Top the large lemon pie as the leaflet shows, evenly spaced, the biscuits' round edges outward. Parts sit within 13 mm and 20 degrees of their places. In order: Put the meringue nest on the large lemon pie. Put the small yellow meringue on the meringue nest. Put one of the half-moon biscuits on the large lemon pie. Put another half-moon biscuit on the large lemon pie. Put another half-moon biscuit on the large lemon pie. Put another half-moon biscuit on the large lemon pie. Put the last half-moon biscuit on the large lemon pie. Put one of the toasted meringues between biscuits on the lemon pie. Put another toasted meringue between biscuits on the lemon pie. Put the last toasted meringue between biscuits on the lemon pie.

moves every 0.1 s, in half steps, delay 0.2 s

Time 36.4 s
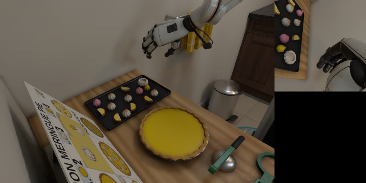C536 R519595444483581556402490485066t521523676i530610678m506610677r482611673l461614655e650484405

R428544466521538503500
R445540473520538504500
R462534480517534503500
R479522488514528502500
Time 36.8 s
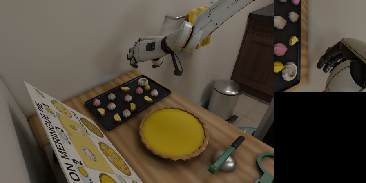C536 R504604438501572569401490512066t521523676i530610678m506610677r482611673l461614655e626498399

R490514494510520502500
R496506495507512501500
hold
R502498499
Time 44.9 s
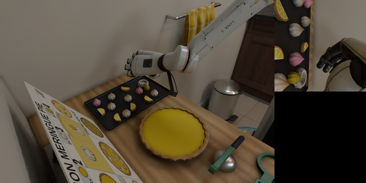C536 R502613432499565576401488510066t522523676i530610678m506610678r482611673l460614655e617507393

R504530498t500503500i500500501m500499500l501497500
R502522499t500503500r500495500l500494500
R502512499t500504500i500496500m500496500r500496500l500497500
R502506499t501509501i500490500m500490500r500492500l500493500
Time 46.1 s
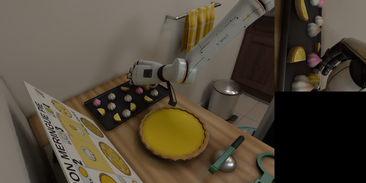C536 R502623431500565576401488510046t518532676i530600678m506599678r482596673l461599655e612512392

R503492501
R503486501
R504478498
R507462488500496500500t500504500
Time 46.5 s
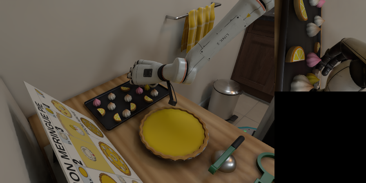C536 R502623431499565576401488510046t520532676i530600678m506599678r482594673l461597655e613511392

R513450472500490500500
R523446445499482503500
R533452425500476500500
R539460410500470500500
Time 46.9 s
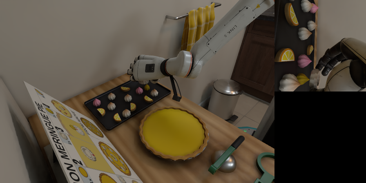C536 R503615427495565576401487504046t520533677i530600678m506599678r482594673l461597655e617506391

R539470406500468500500
R540478403500468500500
R540482403499466498500
R539486401499466498500
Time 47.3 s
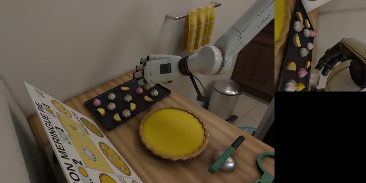C536 R509607407477565573403486481046t520533677i530600678m506599678r482594673l461597655e629496388

R539488404499468498500
R539492404499466498500
R539496404497466499500
R539500404497466499500
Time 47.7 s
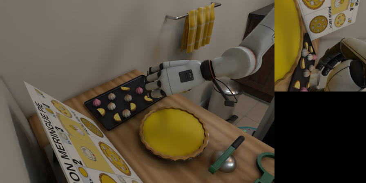C536 R516604385459565565411487457046t520533677i530601678m506599678r482594673l461597655e640490386

R536502408499466498500
R532506414499468498500
R527510427497474499500
R521516450497482499500
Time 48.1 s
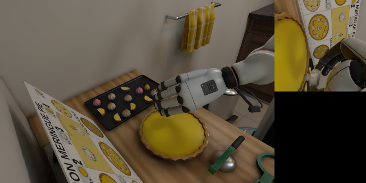C536 R523604363444565552425487435046t520533677i530601678m506599678r482594673l461597655e646487384

R511516468497488499500
R504510485497492499500
hold
R501500502500500500500
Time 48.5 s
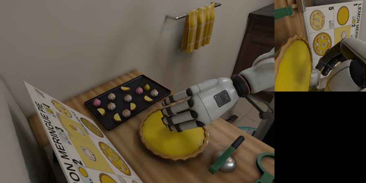C536 R526607353438565544433487427046t520533677i530601678m506599678r482594673l461597655e646487382

hold
hold
hold
hold
hold
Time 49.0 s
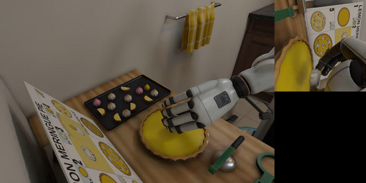C536 R526607353438565544433487426046t520533677i530601678m506599678r482594673l461597655e646487382

R501498502
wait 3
R501510502
R501522502
R503530501
R503526501499498498500
R503520501
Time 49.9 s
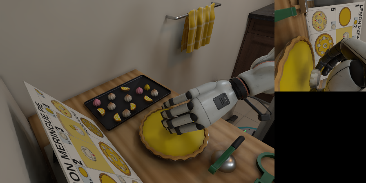C536 R526610353438565544433487426046t520533677i530601678m506599678r482594673l461597655e645488381

R501514502500500500500t500503500i500498500
R501508502t500501500i500499500
R501504502t500499500i500501500m500501500r500501500l500501500
Rt500498500i500501500m500502500r500502500l500502500
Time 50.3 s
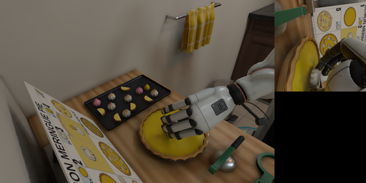C536 R526615353439566544434487426046t520533677i530601678m506599678r482594673l461597655e641490380

Rt500498500i500502500m500503500r500503500l500503500
Rt500497500i500502500m500503500r500503500l500503500
Rt501493500i500505500m500506500r500507500l500507500
Rt502493500r500510500l500511500
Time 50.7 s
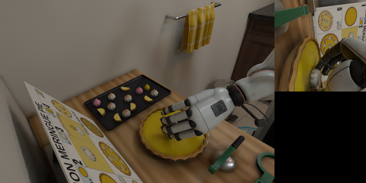C536 R526616353439566544434487426049t520531677i530602678m506601678r482596673l461598655e641490380

hold
R503492501
R503482501t503498500
R499470512500498500500t501500500i500499500
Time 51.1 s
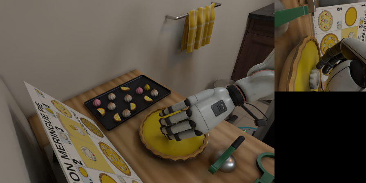C536 R526615353439566544434488426060t520526677i530607679m506606678r482606673l461609655e641490380

R496460529500496500500t500503500i500498500m500499500r500499500l500501500
R490462549498492501500t499509500i500493500m500494500r500495500l500495500
R484472565498488501500t499512500l500489500
R481482576498488501500t500505500i500493500m500494500r500495500
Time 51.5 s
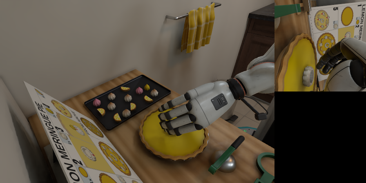C536 R526610356438565543435488425060t522525677i530606679m506607678r482607673l461610655e645488383

R482488577498488501500t500504500i500495500m500494500r500495500l500496500
R482492579498486501500t500503499i499496499m500498499r500495500l500499500
R481496580498486501500t501511498i499494499m500497499
R480498583498486501500t500501500i500498500m500499500
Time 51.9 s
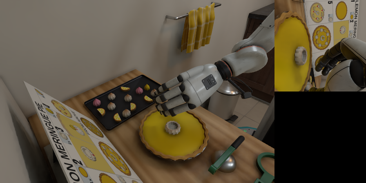C536 R521605372433566535444486419041t521535677i530597679m506597678r482599673l461600655e647485394

R478500588498486501500t500504499i500497499m500498500
R477500595498484501500t499496501i500503500m500500501
R475504601498482501500
R475508605498482501500
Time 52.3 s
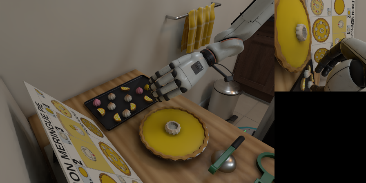C536 R517605387429566527452484414034t522540676i530593678m506596678r482597673l461600655e644486400

R473512606498482501500
R474514599497484499500t500499500
R477516586497486499500
R484518568498490501500
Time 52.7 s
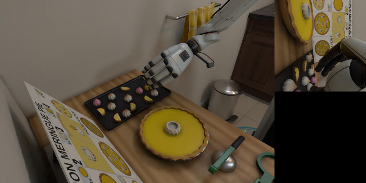C536 R511607409426565515466482408038t521538677i530596678m506596678r482597673l461600655e636492413

R492518544498494501500
R496512520500496500500
R499504507
hold
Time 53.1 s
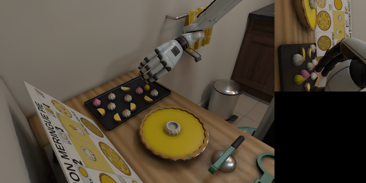C536 R507611423425566506474479406038t521537677i530596678m506596678r482597673l461600655e629499423

R502498499
hold
hold
R501498497
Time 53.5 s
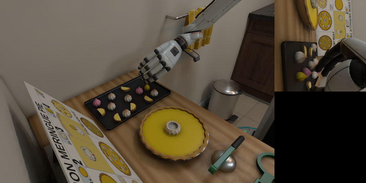C536 R507612424425566506475480405038t521537677i530596678m506596678r482597673l461600655e628500424

hold
R501498497
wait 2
R502500499
R501512497
R500526496501500502500
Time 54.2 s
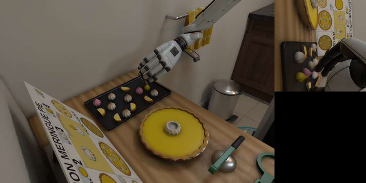C536 R507612424425566506475480405038t521537677i530596678m506596678r482597673l461600655e628500423

R499534494
R500532496t500502500i500498500m500497499r500497500l500497500
R503526496t500503499i500499500m500498499
R502520499t501504499r500495500l500494500
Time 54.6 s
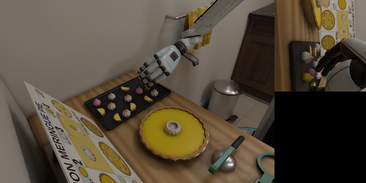C536 R506618423425565506475480405038t521537677i530596678m506596678r482597673l461600655e626502424

R502510499t500504500i500497500m500496500r500496500
R502506499t500508500i500491500m500490500r500495500l501494500
Rt500509500i500489500m500490500r500495500l501494500
Rt500502500i500499500m500500499r500496500l500496500
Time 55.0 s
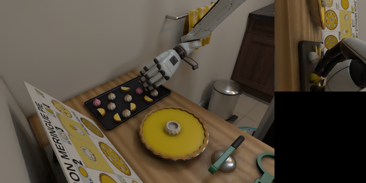C536 R506622423424565506475480405030t521542676i529593678m506592678r482591673l460594656e623505425

Rt500501500i500500499m500502500r500495500l500496500
Rt500503499i500498499m500500501r500495500l500496500
Rm500497501r500498500l500499500
R502494499m500498500r500498500l500498500
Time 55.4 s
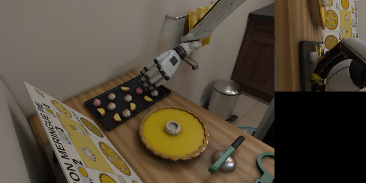C536 R507622423424565506475480405021t521546676i530588677m506588677r482585673l461588656e623505425

R502490499
R502486499
R503480496
R507466483500498500500
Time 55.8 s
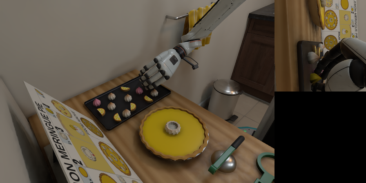C536 R506621423424565506475480405018t521548676i530588678m506585678r482582673l461585656e624504425

R512454465500494500500
R517452443500490500500
R523458423500486500500
R528464409500484500500
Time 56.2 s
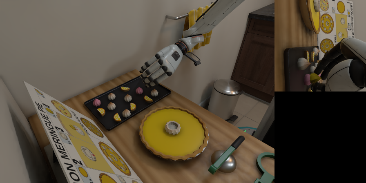C536 R508613418424565504477480405018t521548676i530588678m506585678r482582673l461585656e627500422

R530466404500484500500
R529472402500482500500
R530476399500480500500
R530480399499480498500
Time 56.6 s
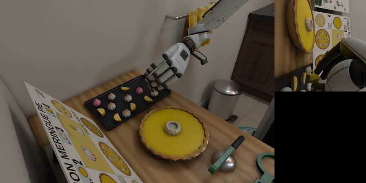C536 R514605395424565495490481402018t521548676i530588678m506585678r482582673l461585656e634493413

R531482401497482499500
R530486399498482501500t501502500
R529488402498482501500
R527492412500482500500
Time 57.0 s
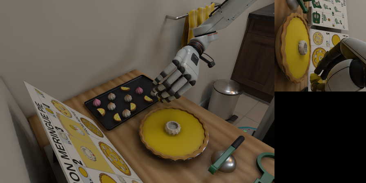C536 R520602375426566486501481402018t521548676i530588678m506585678r482582673l461585656e637491408

R524498424499484498500i500497500
R516506446497490499500r500499500
R510512466498494501500m500499500
R506508484498496501500t500503500i500497499l500499500
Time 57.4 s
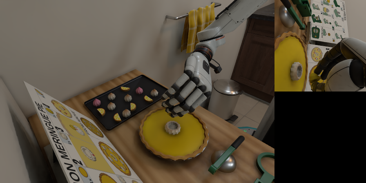C536 R525601357428566478513481403018t522548676i530587678m506585678r482582673l461585656e638489402

hold
Ri500497499m500499500r500499500
Rt500504499i500496499l500499500
hold
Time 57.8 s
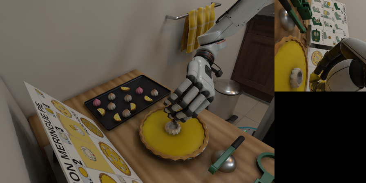C536 R525602353428566476514480403017t521548677i530587678m506585678r482581673l461584655e637490400

hold
hold
R503500501
hold
hold
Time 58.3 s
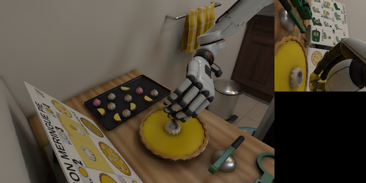C536 R525603354428566476515480403016t521548677i530587678m506584678r482580673l461583655e637490401

hold
R503510501500498500500
R503522501
R503528501
R504524500
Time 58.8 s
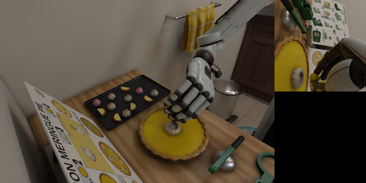C536 R526604354429566475515480403016t521548677i530587678m506584678r482580673l461583655e636491401

R504520500t502504499m500499500r500499500
R503514501t501503499i500497499
R501508502t500501500i500499500m500500499r500500499
Rt499499500i500501500m500501500r500501500l500501500
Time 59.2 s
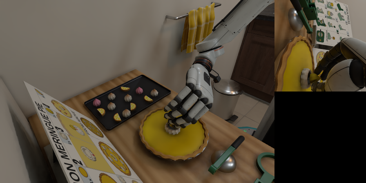C536 R526610354429566475515480403016t521548677i530587678m506583678r482580673l461583655e633493401

R502500499t500499500i500501500m500503500r500503500l500502500
Rt500498500i500502500m500503501r500503501l500503500
Rt500497500i500503500m500503500r500503500l500503500
Rt500493500i500506500m500507500r500510500l500509500
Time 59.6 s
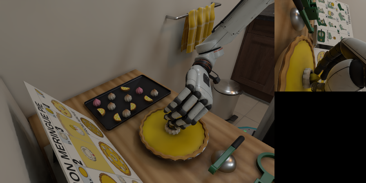C536 R526611354429566475515480403019t521547677i530588678m506585678r482582673l461584655e632493401

Ri500504500m500507500r500511500l501510500
Rl500509500
hold
R503490501
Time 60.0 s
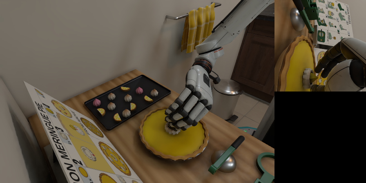C536 R526611354429566475515480403032t521540677i530593678m506592678r482592673l461594656e632493401

R503480501
R498468510500506500500
R492460521499516498500l500499499
R485464538499530498500
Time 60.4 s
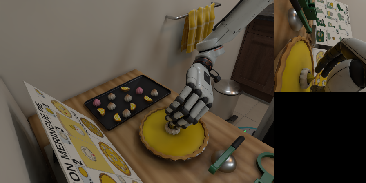C536 R526608354429566476515480403033t521540677i530593678m506593678r482594673l461597656e633493401

R476476556501542497500t500501500i500499500m500499500l500499500
R474488566501550497500
R469496570499554498500
R470504567499552498500
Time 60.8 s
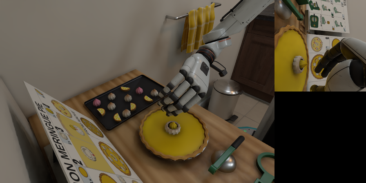C536 R521602365426567494490480403032t521540677i530593678m506593678r482594673l461596655e640488401

R470506567501550497500
R473508564501548497500
R473510559500546500500
R474514557500544500500
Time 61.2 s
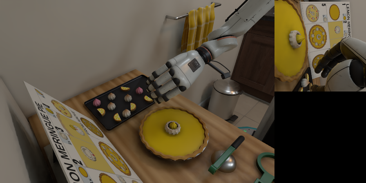C536 R514603381431569521453480414031t521541677i530592678m506592678r482594673l461596655e643487400

R473516555500542500500
R476518547502538499500
R478518542502534499500
R486520531500526500500
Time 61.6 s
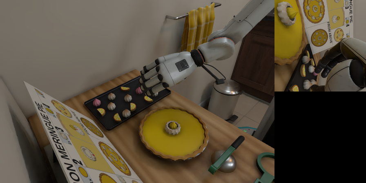C536 R509607395442571541428480433031t521541677i530592678m506592678r482594673l461596655e639489398

R491520522501518502500
R495514513503510501500
R498506505
hold
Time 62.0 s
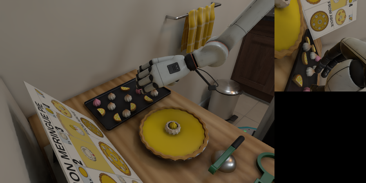C536 R506612402451572550417480447031t521541677i530592678m506592678r482594673l461596655e634492397

hold
R502514499501500502500
R502530499
R501538497501500502500
